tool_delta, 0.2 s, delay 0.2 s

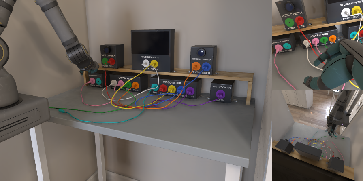R -229 203 1012, -50 61 61, 79 5 60, 16, tips 13 20 104, 13 59 105, 5 37 62. Base. Camera 363, -1 28 96, 100 3 0

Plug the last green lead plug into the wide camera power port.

R492440552532498475499t500500500i500500500m500500500 B500500500
